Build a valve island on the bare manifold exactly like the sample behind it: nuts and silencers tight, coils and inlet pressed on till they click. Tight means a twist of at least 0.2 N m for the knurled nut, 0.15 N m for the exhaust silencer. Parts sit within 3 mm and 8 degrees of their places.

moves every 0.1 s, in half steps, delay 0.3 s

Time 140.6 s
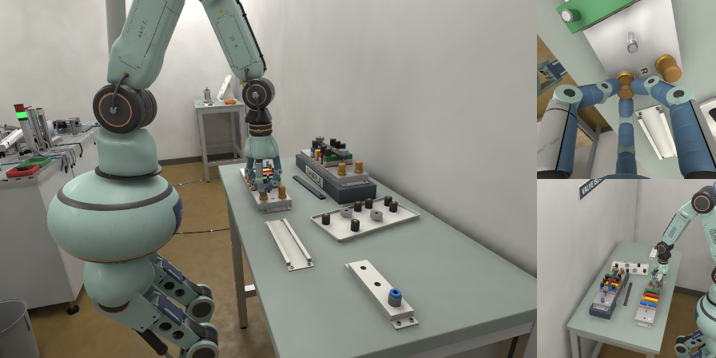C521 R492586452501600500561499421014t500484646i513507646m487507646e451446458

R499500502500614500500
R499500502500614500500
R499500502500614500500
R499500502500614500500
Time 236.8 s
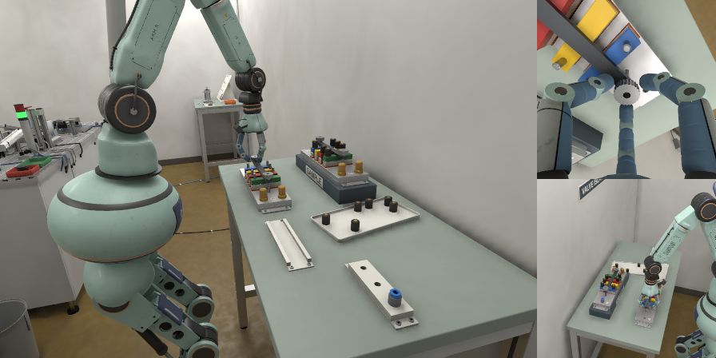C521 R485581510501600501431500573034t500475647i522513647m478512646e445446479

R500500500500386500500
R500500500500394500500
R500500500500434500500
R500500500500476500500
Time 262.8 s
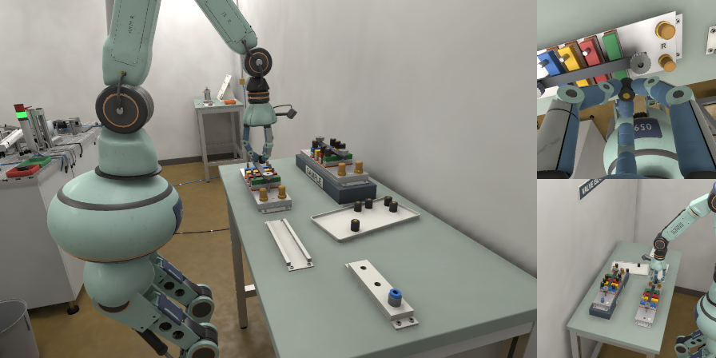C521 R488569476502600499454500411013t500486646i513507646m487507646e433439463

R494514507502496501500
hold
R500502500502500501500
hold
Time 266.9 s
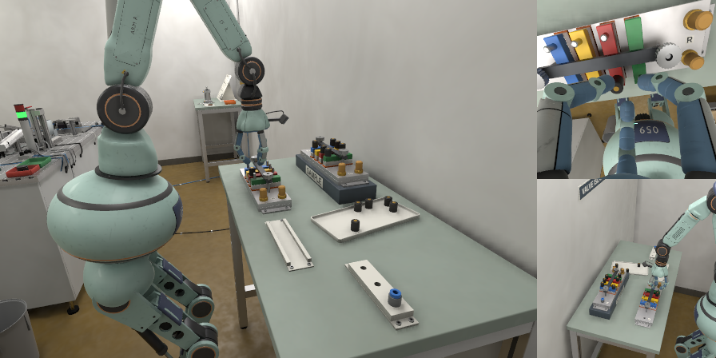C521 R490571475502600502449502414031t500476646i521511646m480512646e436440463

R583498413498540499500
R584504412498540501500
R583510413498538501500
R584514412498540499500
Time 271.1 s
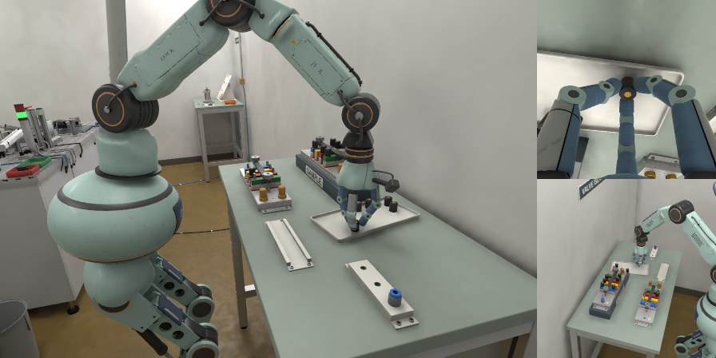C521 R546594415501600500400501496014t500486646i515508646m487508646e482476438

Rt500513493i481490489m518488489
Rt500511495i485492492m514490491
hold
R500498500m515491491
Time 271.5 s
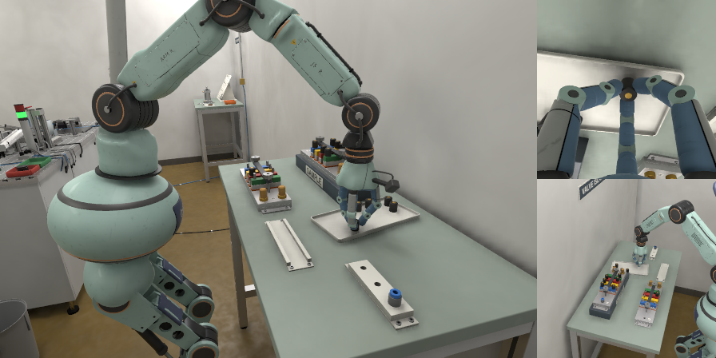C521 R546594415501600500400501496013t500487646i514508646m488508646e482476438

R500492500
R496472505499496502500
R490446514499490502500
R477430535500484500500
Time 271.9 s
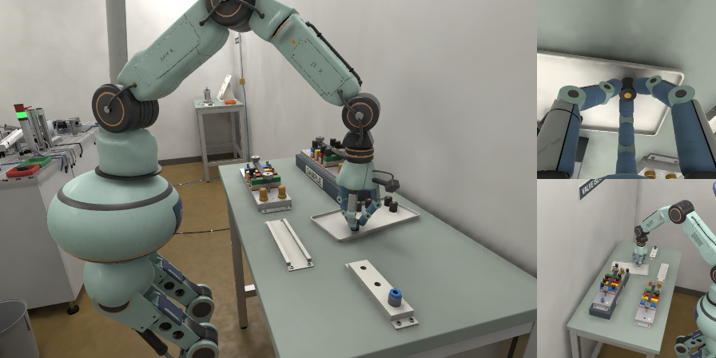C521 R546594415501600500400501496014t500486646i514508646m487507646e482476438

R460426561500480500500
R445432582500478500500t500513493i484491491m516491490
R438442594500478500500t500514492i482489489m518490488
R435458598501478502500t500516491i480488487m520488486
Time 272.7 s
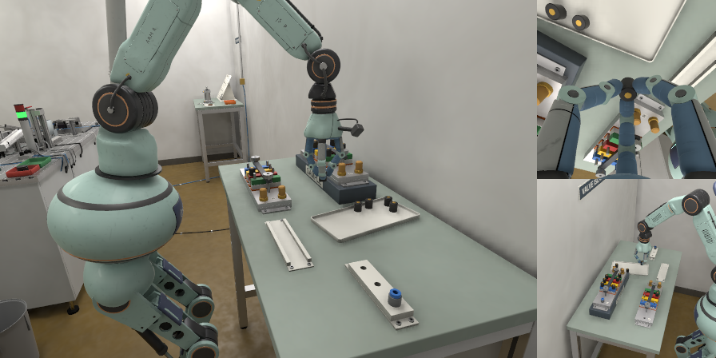C521 R527570444502600499405501468013t500487646i514508646m488507646e459451455

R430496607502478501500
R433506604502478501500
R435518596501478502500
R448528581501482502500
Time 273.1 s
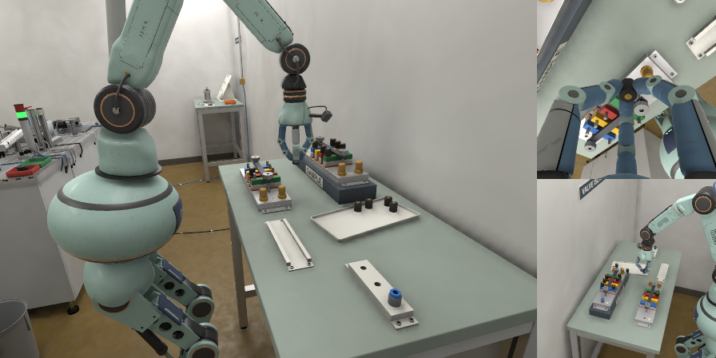C521 R512567467502600499412501452013t500487646i514508646m488507646e447445462

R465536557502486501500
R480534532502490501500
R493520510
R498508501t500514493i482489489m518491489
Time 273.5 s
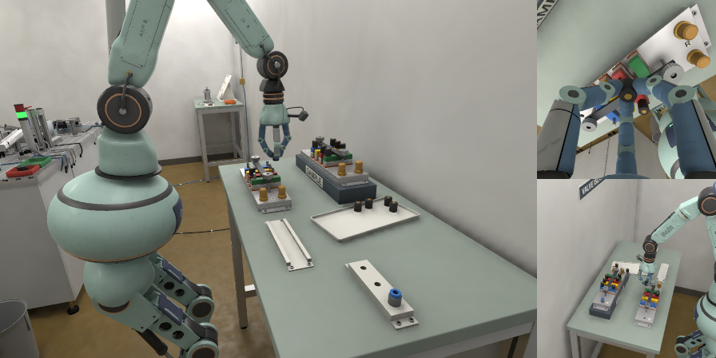C521 R500573484502600499420501441013t500487646i514508646m488507646e445444468

Rt500511495i485491492m515493492
R500500500t500511494
hold
Rt500512494i484492491
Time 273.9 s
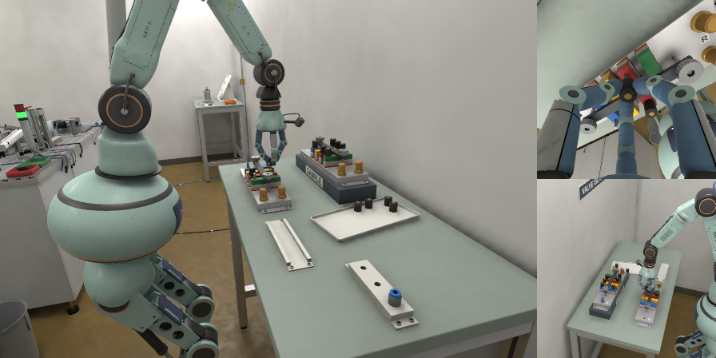C521 R499575486501600500421501439014t500486646i515508646m488507646e447445469

R502502501
R501504502502500501500
R501506502
R502510501
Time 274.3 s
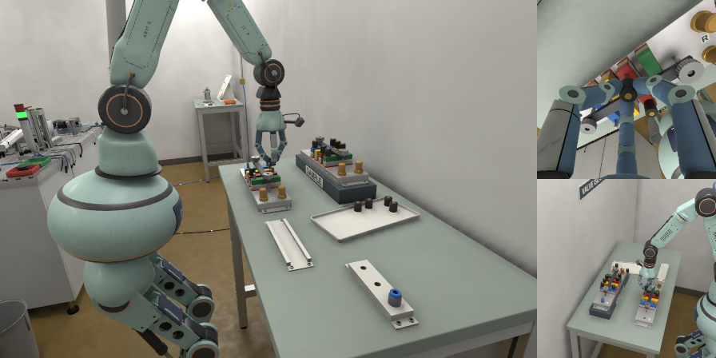C521 R499576486501600500421501439014t500487646i515509646m488508646e447445469

R500512500
R500512500
R500510500
R500510500
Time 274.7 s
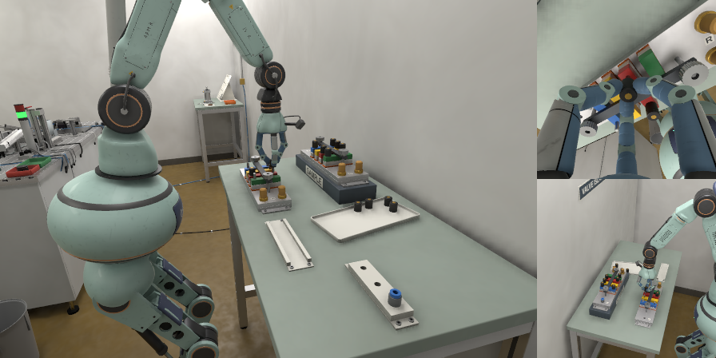C521 R500578486501600501421501439014t500487646i515509646m488508646e448446469

R500512500
R500512500
R500512500
R500510500
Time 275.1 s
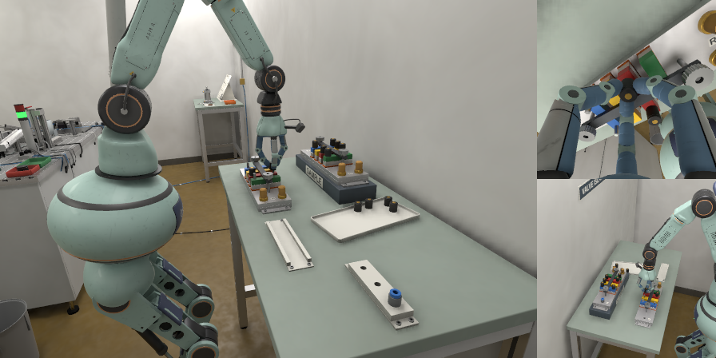C521 R500580486501600501421501439014t500487646i514509646m488508646e450447470

R500510500
R500512500t500512494i483490491m516491491
R500516500t500514493i482489489m518490489
R500518500t500515491i480488487m520489487
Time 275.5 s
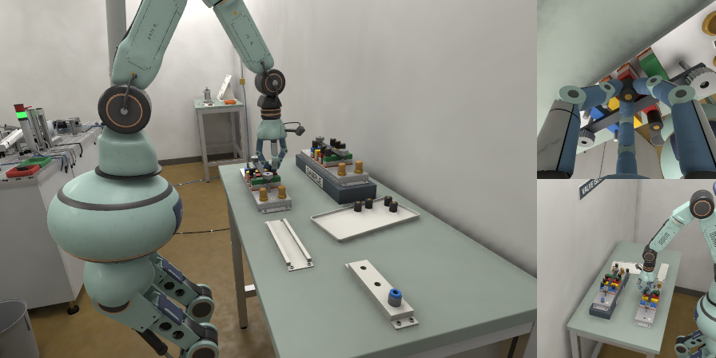C521 R500582486501600501421501439014t500487646i514509646m488508646e452448470

Rt500516491i479488486m521489486
R502500501i479488487m521487486
hold
hold
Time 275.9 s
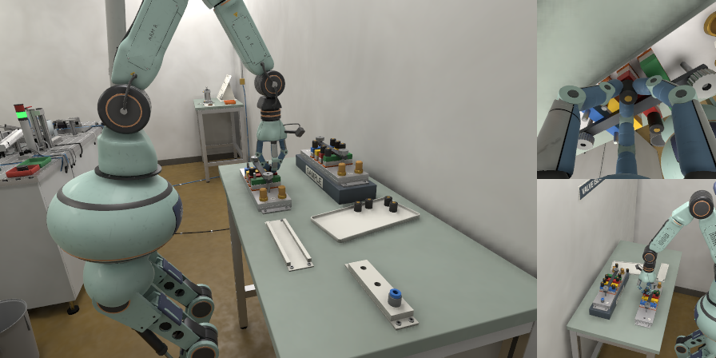C521 R500583486501600501421502439013t500487645i514508645m488507645e452448470

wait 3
Rt500514493i482489490m519489489
R500500500t500506497i492495496m508495496
Rt500499500i501500500m499500500
R502494501t500497500i502501500m498501500
R502476501t500497500i503502500m497502500
R502456499
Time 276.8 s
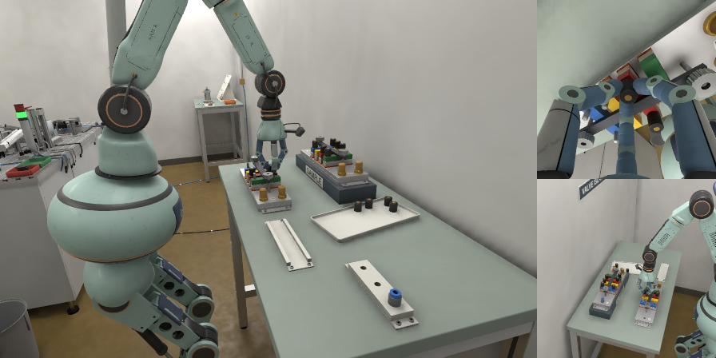C521 R499582486501600501421501439015t500486646i515509646m487508646e452448470

R518446488499504502500
R538448476499506502500t500497500i499500500m499501500
R568458459500506500500i500500501m498501500
R589470444500508500500t500497501
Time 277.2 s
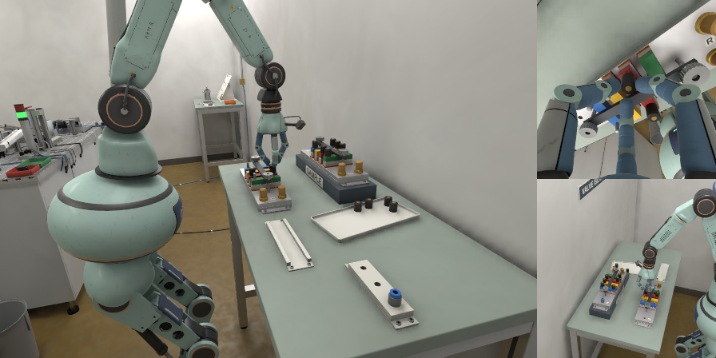C521 R501574485501600501420501440021t500483646i518511646m484509646e447445468

R599480437500510500500t500498501
R604488436500510500500
R604496434498508499500
R604502434498508499500
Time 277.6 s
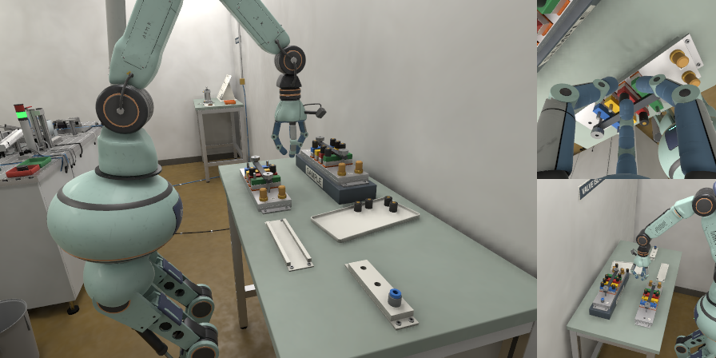C521 R519567474500600501416501445025t500480646i518511647m482510646e453448464

R604508436498508499500
R604514436499508498500
R601520437499510498500
R599528439499510498500
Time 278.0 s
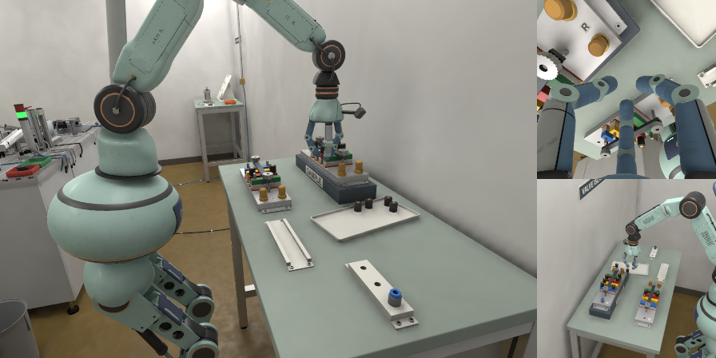C521 R542567460500600501413500450025t500480647i518511647m482510646e468458460

R599538439499508498500
R593548443499508498500
R578560454499508498500
R558568465499508498500
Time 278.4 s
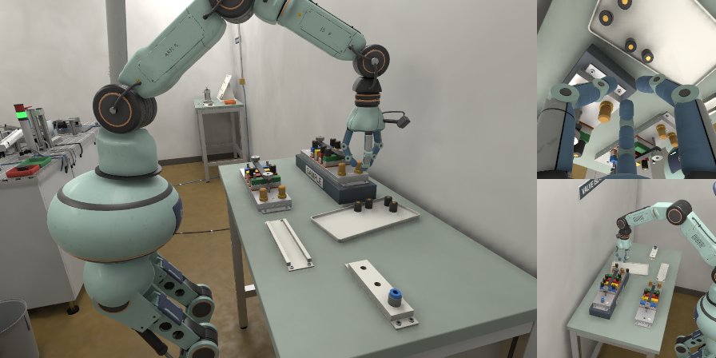C521 R563572446500600500410500456025t500480647i518511647m482510646e483475453

R533558480501506498500
R515544492
R504522499
R501508502
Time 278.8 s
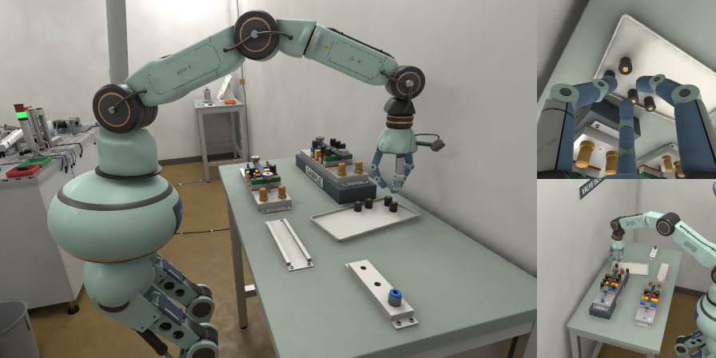C521 R576585438500600500408500461025t500479647i518511647m482510646e494496448

hold
hold
R500502500t500497500i503501500m497502500
R498506499498500499500
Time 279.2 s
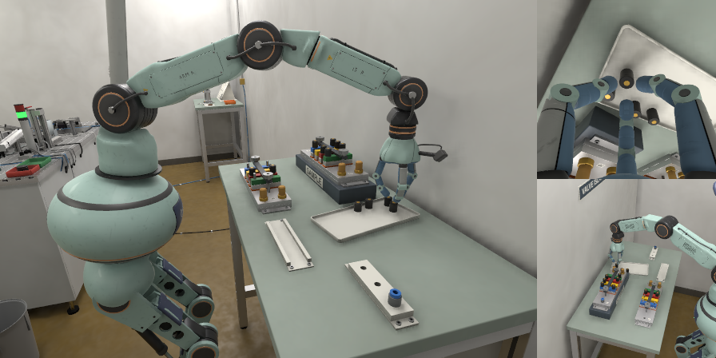C521 R577588438501600500408501462025t500479647i518511647m482510646e494497448

R498510499t500497500
R500510500
R500512500
R500512500
R500512500
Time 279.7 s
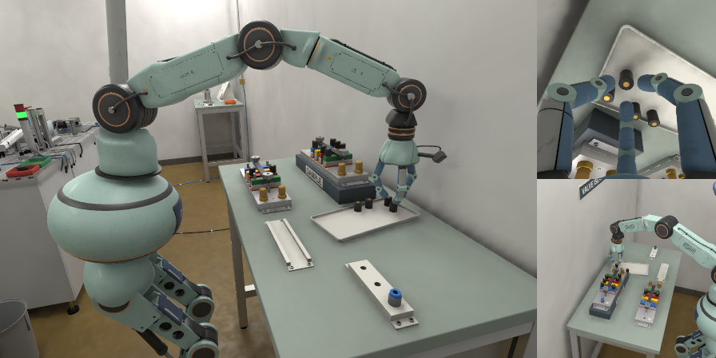C521 R576589438501600500408501462031t500476647i520512647m479512646e495498448

R500510500
R500510500
R500512500
R500512500
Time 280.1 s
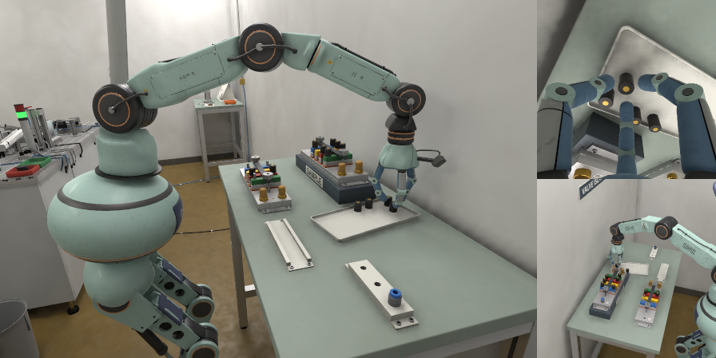C521 R576592438501600500408501462032t500476647i521512647m479512646e495499448

hold
hold
hold
Rt500505500i495497500m503498500
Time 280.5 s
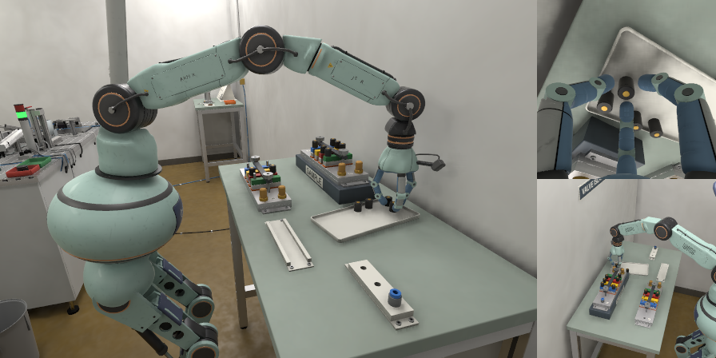C521 R576594438501600500408501462032t500476647i521512647m479512646e495500448

hold
Rt500505500m503498500
Rt500505500i495497500m504498500
Rt500505500i495497500m504498500
Rt500505500i495497500m504498500
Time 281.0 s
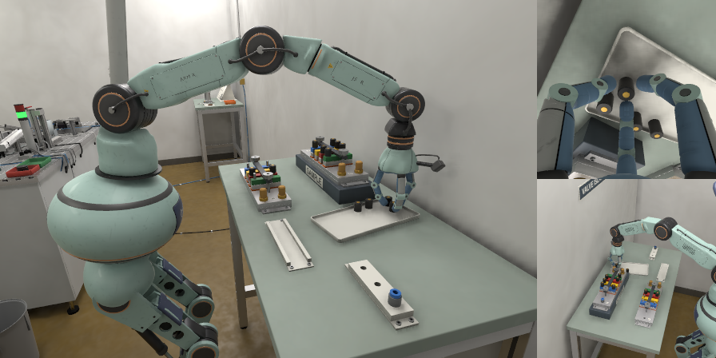C521 R576594438501600500408501462025t500480647i517510647m481511646e495500448

Rm504498501
Rt500504498i495497497m503498498
Rt500510494i486492491m512493493
Rt500517490i478487485m520488486
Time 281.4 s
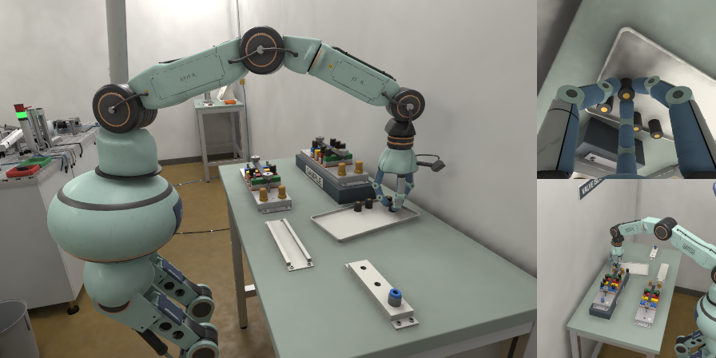C521 R576594438501600500408501462017t500484647i513508648m485509647e495500448

Rt500514493i483490489m516490490
Rt500512494i484490490m515491491
Rm514491492
hold
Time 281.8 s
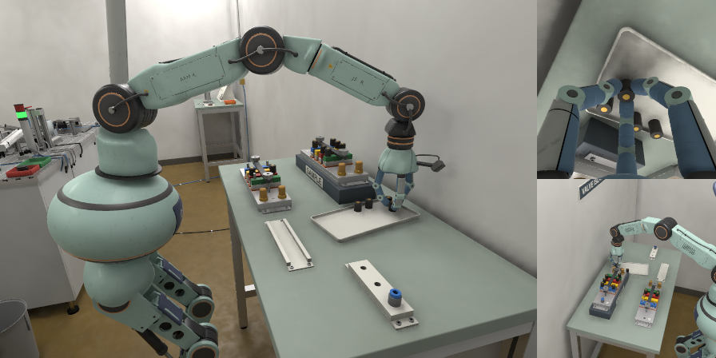C521 R576594438501600500408501462013t500486646i512507646m486508646e495500448

hold
R500494500
R499484502500498500500
R492458506500486500500
R479432515500470500500
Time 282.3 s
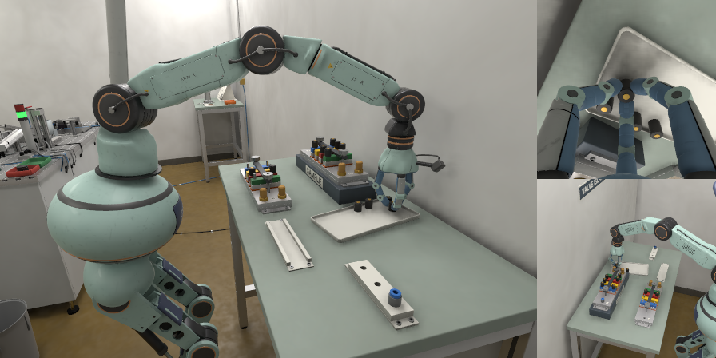C521 R576594438501600500408501462014t500486646i512507646m486508646e495500448

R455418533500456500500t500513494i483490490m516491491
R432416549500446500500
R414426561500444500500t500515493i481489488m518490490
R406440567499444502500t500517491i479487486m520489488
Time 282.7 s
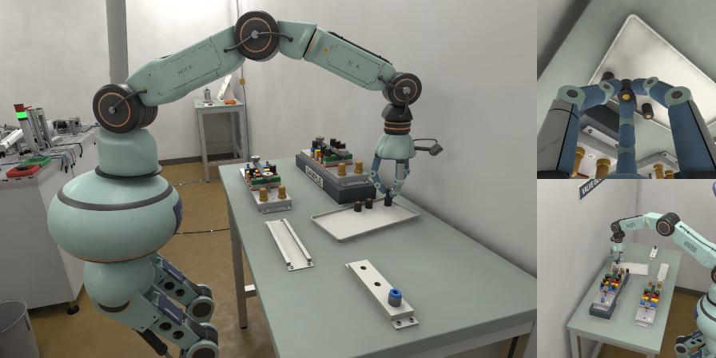C521 R572581441501600500417501444014t500486646i512507646m486508646e490487451

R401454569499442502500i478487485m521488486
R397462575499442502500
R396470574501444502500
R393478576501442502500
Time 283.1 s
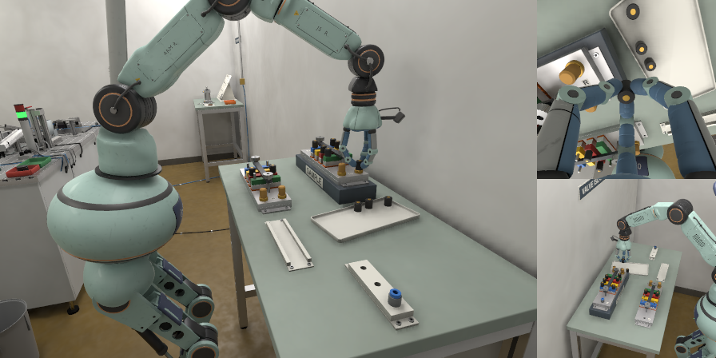C521 R552568455502600499449501414013t500486646i512506646m486509646e474463458

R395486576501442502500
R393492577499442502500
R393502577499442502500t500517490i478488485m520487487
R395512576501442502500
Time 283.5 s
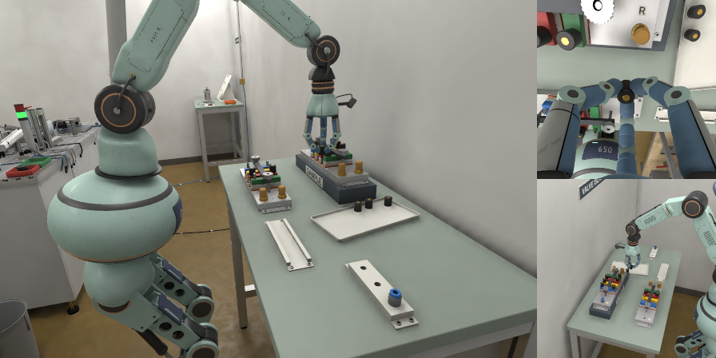C521 R529563472502600500489500401013t500486646i512506646m486509645e457450464

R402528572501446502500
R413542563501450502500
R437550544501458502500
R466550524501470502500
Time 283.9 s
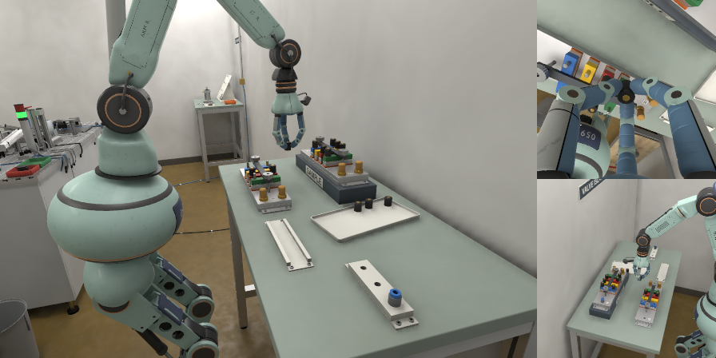C521 R506565488502600500531499405013t500486646i512506646m486509646e444444468

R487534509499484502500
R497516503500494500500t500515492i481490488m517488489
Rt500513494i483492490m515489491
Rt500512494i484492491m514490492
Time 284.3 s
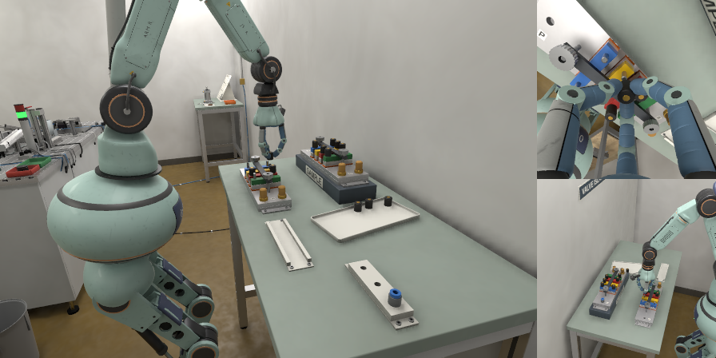C521 R497575494501600500553499415013t500486646i512506646m486509646e446445471

hold
hold
R500502500502500501500
R502504501504500501500
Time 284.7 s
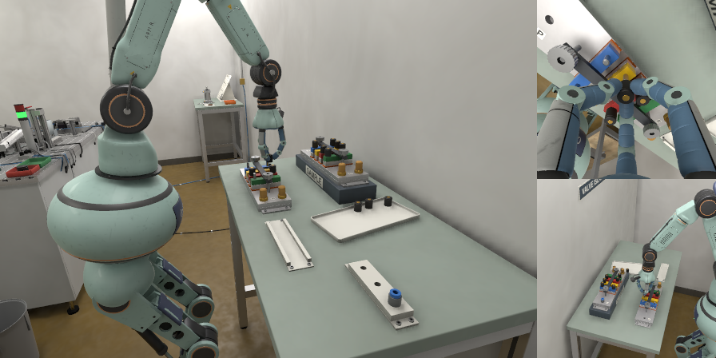C521 R497576495502600500553499415014t500486646i512507646m485508646e446445471

R502508501504500499500
R502510501
R500510500
R500510500
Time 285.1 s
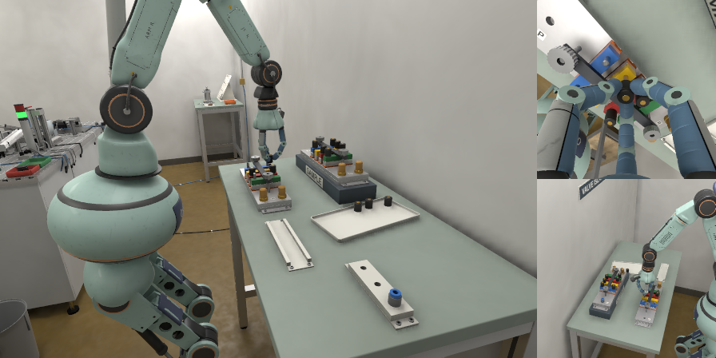C521 R498576495502600502554501416014t500486646i512507646m485508646e447446471

R500512500
R500512500
R500512500
R500510500
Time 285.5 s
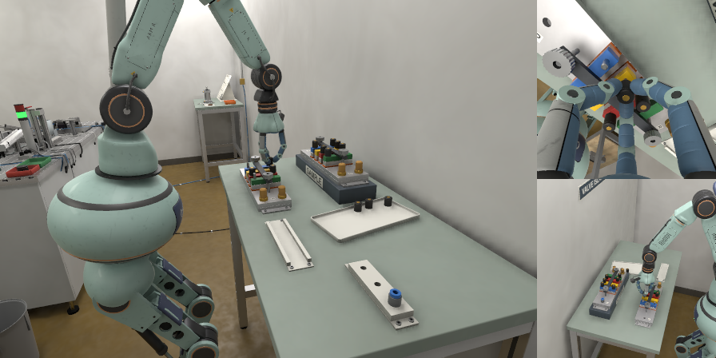C521 R498579495502600503554501416014t500486646i512507646m485508646e449446472

R500510500
R500512500
R500512500
R500512500t500513493m516490490
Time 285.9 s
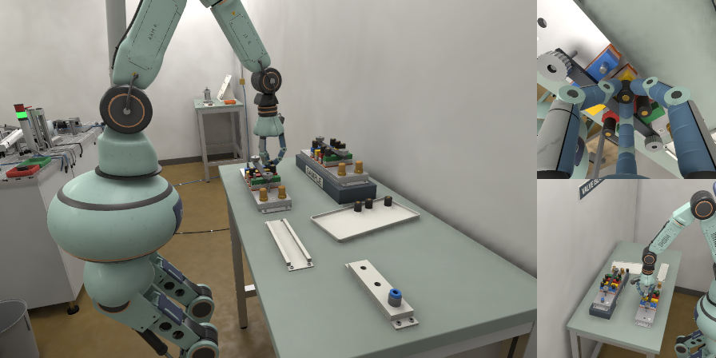C521 R498581495502600503554501416014t500486646i512507646m485508646e450448473

R500516500t500515492i482490489m518488489
R500520500t500517491i480489487m520487487
Ri479489487m521487487
hold
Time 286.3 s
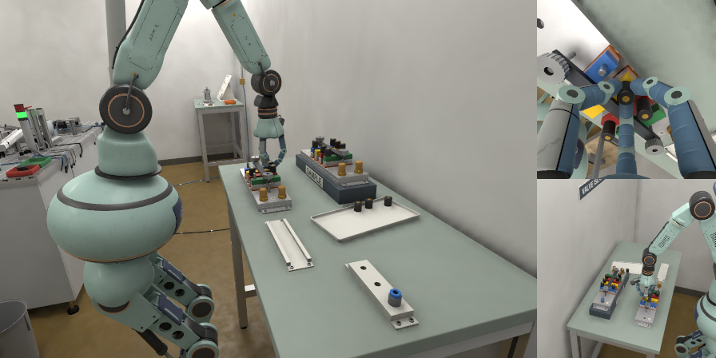C521 R498582495502600503554501416013t500486646i511506646m485508645e451448473

Ri479488486m521489488
hold
Rt500513493i484490490m516491491
Rt500505498i494497497m506497497
R500510500t500499500i501501500m499500500
Rt500497500i503502500m498501500
R500504500t500496500i503502500m497501500
R500488500
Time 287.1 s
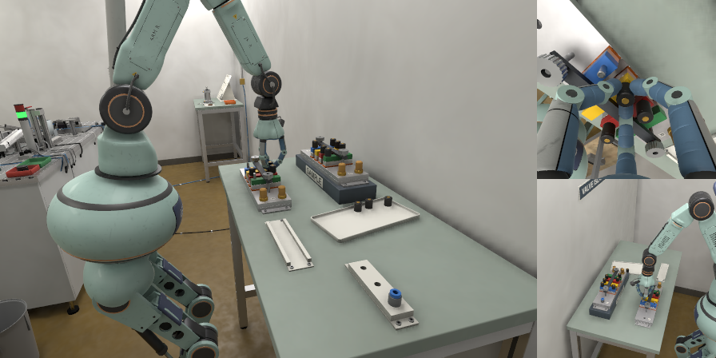C521 R498583495502600503554501416015t500485646i512507646m484508645e452448473

R500474500t500499500
R500466500t500499500i503502501m500500501
R502462499500498500500t500499500m501501501
R517454490499486502500t500498500i503501501
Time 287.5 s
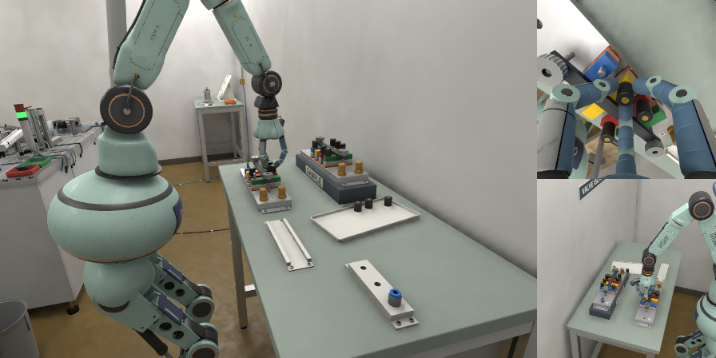C521 R498581495502600503554501416021t500481646i515509646m482509645e450447473

R538446477499474502500m500501501
R565450460499464502500i501501500
R589458444498456499500
R604472436498454499500
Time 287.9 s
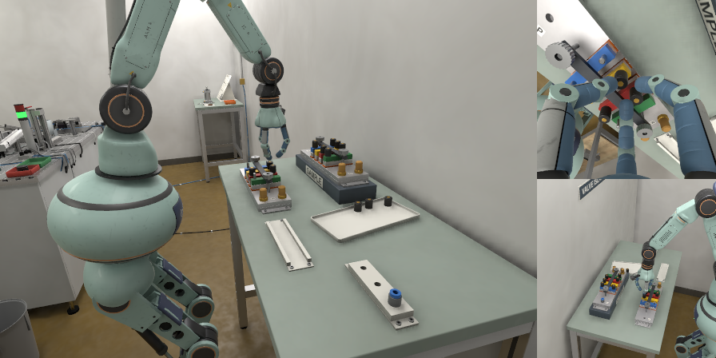C521 R502571492501600503562501421025t500479646i517510647m482510646e445444469

R608484435498454499500
R608494435498452499500
R606500435498452499500
R606508435498452499500
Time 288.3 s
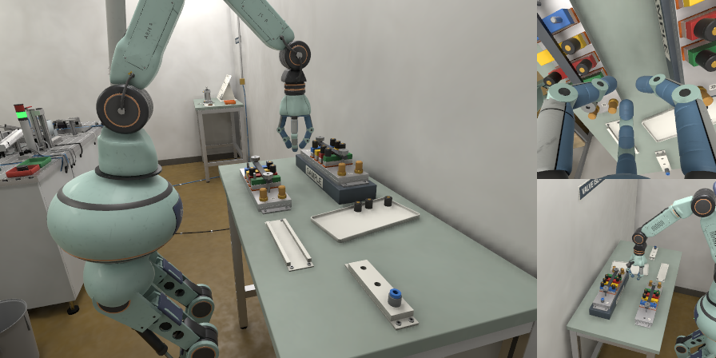C521 R523564479500600502584501446026t500479646i518511646m482510647e454449466

R608514435499452498500
R608522435499452498500
R604532436499454498500
R601544437499454498500
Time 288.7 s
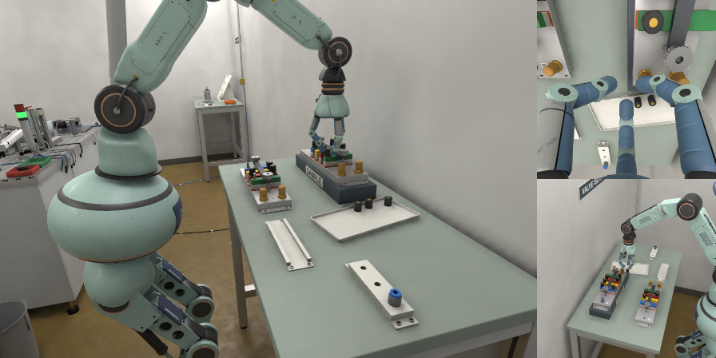C521 R546565465499600501598501480026t500479646i518511646m482510647e470460462

R595556444499454498500
R577570456499456498500
R557576467499460498500
R535566481499470496500
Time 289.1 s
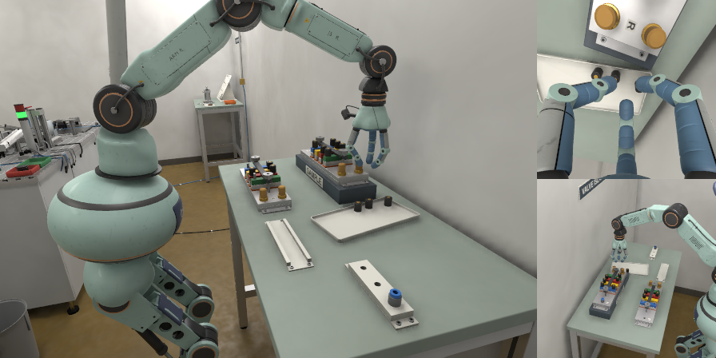C521 R568574451499600501599501515026t500479646i518511646m482510647e487481455

R515548492499482496500
R504524499499492498500
hold
hold
